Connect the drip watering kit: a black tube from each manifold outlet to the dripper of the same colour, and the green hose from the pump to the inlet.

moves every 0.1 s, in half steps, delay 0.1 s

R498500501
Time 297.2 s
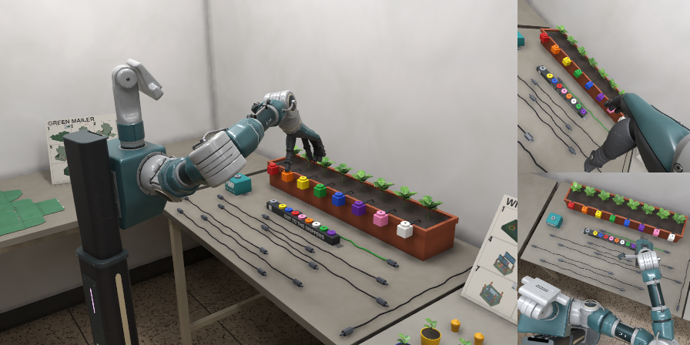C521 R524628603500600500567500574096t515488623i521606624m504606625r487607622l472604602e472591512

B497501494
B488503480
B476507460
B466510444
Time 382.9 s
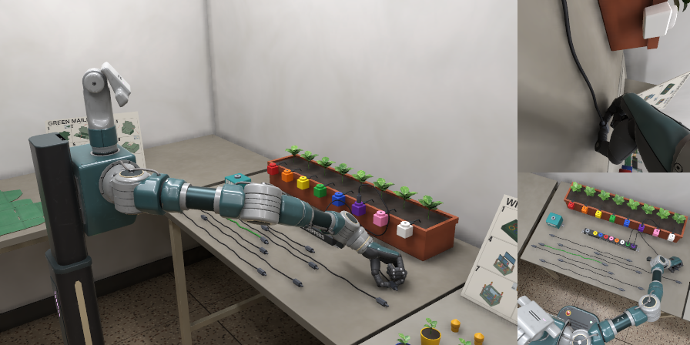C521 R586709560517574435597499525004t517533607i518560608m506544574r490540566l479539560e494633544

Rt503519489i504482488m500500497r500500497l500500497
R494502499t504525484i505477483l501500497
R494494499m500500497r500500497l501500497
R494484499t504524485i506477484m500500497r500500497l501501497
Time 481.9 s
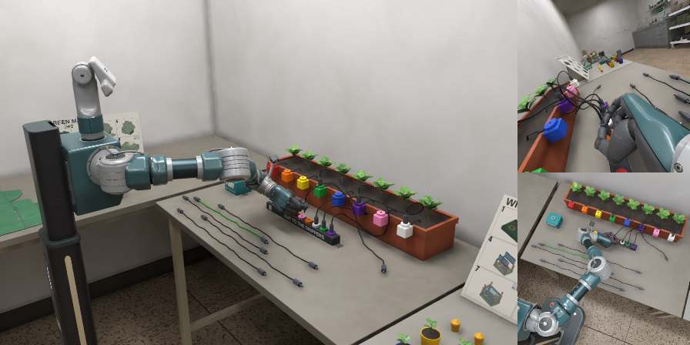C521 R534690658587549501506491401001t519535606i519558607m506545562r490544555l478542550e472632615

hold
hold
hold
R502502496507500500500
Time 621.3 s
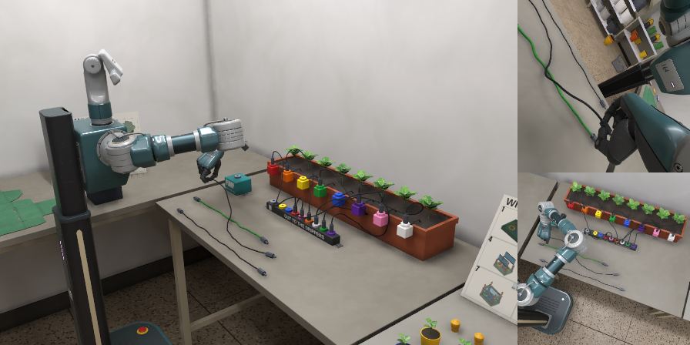C521 R444686718483598514441501419001t519535605i519558607m507545562r490543556l478542551e468620656

R586486459478474462500i506477482e487448519
R588490458480474461500t502523485e485444518
R588490458478474459500
R587492456480472458500
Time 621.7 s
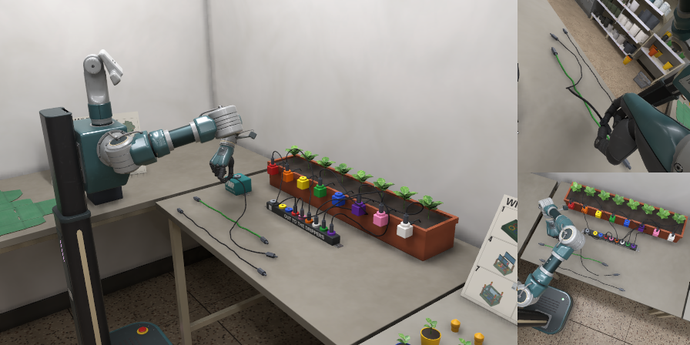C521 R463683708508600497456501410001t520535605i518558607m507545562r490543556l478542551e465610659

R585494455483472458500
R587496453487472458500
R586498452489472456500
R586502452491472455500
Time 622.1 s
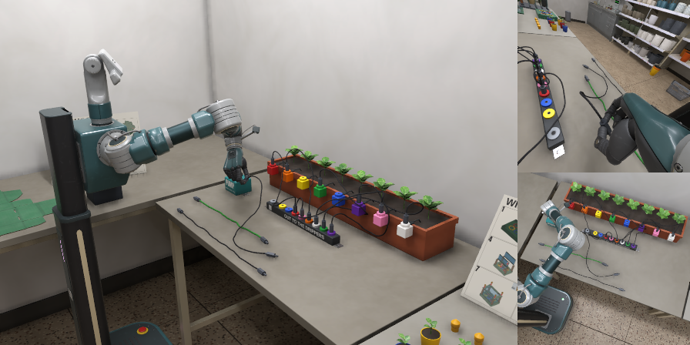C521 R482682698537593491474500403001t520535605i518558607m507545562r490543556l478542551e464605657

R584504453492472457500
R585510455494472457500
R583516458496474456500
R581526462499474457500e514532468
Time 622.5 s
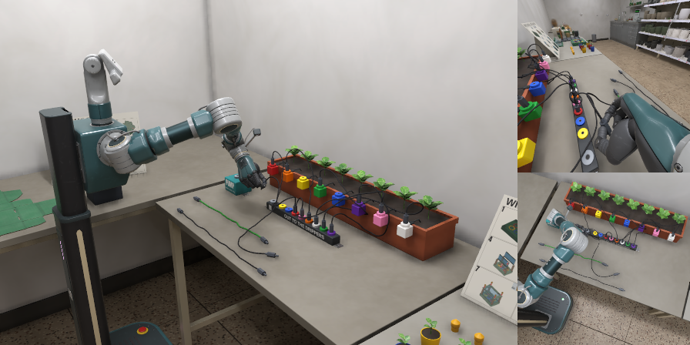C521 R500682689563577495493499400001t520535605i518558607m507545562r490543556l478542551e465603652

R573534471501476463500e520554462
R561540479500482473500e519560467
R544540489501490484500e514556478
R527534496501494492500t501523486i506476481e509546489
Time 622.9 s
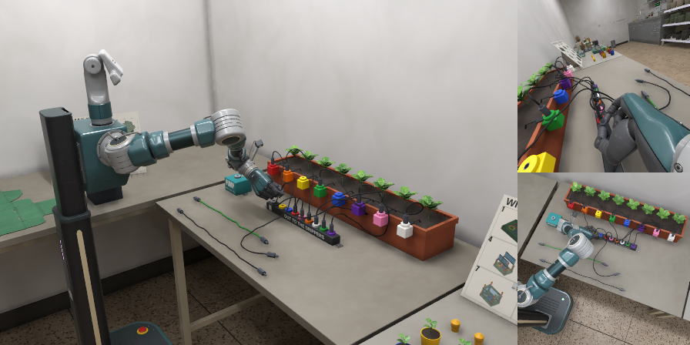C521 R515688683579561504506498400001t520535605i518558607m507545562r490543556l478542551e468610645

R513524498500498497500t501522486i506477481e506534491
Rt500518490i505480485m500500499
Rt499514493i504483488m500501498r500501498l500501499
Rt499510496i503487491
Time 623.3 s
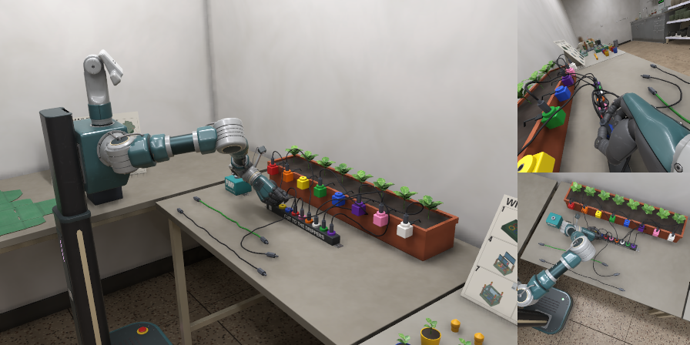C521 R518692683580560505508499400001t519535605i518558607m507545562r490543556l478542551e469617643

R497500500t499509496i503488492m499500500r500500499
Rm500499501r500500501
hold
hold
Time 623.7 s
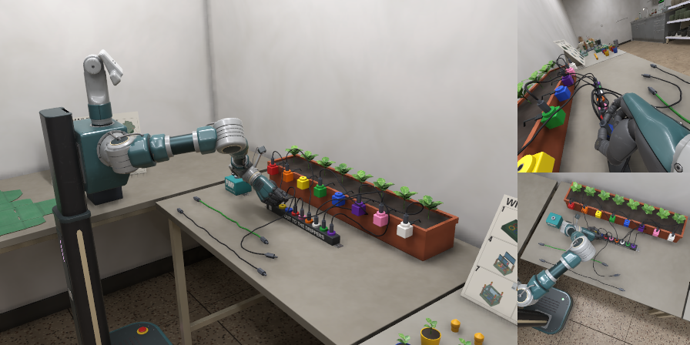C521 R518692683580560505508499400002t518534606i518558607m506545562r490544555l478543550e469617643

hold
hold
Rm500500501r500499500l501499501
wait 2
R496498501497500492500
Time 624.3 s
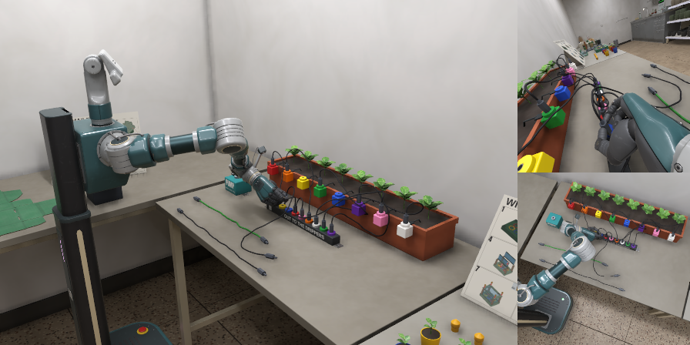C521 R518692683580560505508499400002t518534606i519557607m507545563r490543556l478542550e469617643

R494500499495500486500
R493502500493500480500
R493502500492500479500
R492500499492500481500t501513493i502488494
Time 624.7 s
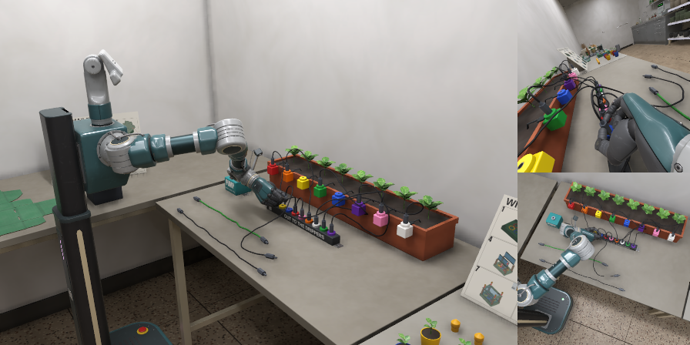C521 R518692683585552503507494400002t518534606i519557607m507545563r490543556l478542550e469618646

R494498499495500486500
hold
hold
hold
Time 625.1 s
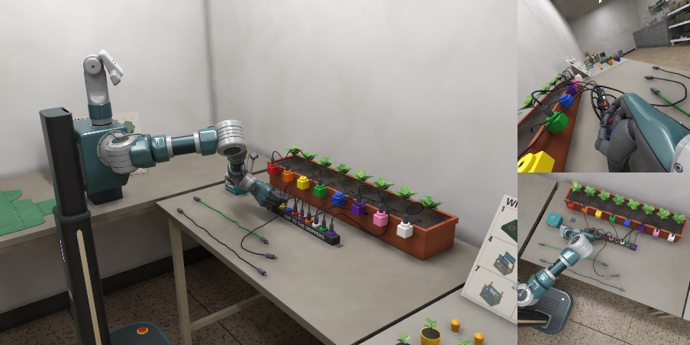C521 R517692682589545502507491401002t518534606i518558608m507545563r490543556l478542550e469621649

R504502495
R509506489498500501500
R512510486500500503500
R512508489
R509508491
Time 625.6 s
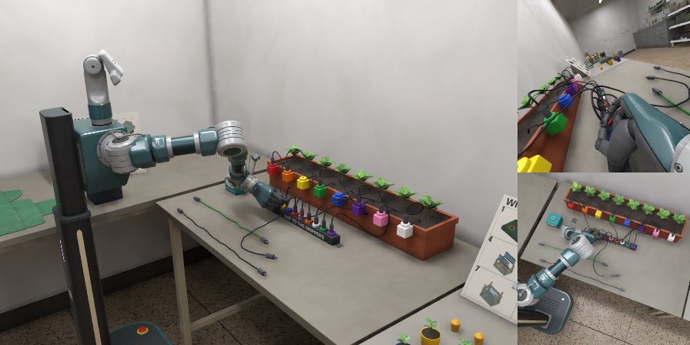C521 R519693681589546502507490401002t518534606i518558608m507545563r490543556l478542550e469621648

R505510494
R500510497
R497510502
R495512503t501515493i503486492
